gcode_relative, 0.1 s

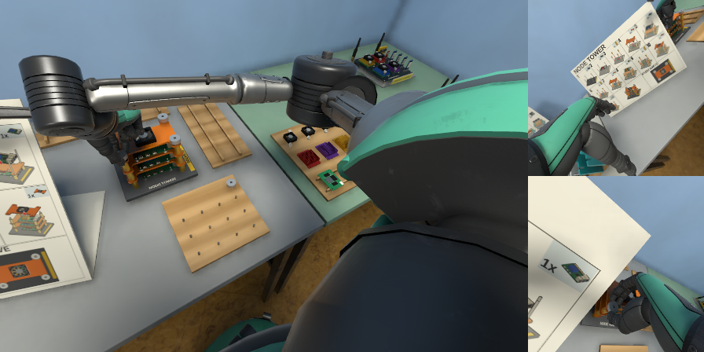R 506 -124 119, 2 0 -100, 85 -53 2, 15, tips 14 32 124, 24 62 125, 6 61 125, -10 42 57, -22 41 52. L 383 371 213, 0 0 -100, -88 48 0, 96, tips 15 12 123, 21 -106 124, 4 -106 125, -13 -107 122, -28 -104 102. Base. Head -46 46. Camera 111 -58 482, 38 -50 -78, -71 -70 9

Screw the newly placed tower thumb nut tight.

T1 G91 G1 X0.4 Y-0.2 Z0.1 A0.1 B0.0 C-0.2 S0.6
T1 M100 (ring) -0.4 0.5 -1.1
